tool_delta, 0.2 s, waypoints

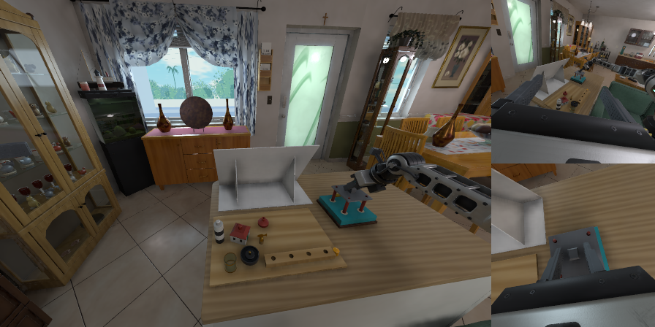R 413 366 524, -9 79 61, 99 1 14, 39. L -308 95 178, 82 7 57, 56 5 -82, 110. Base. Camera 493, 0 45 89, 100 0 0

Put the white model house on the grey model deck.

R514497482500500499497 L500500500 B500500500
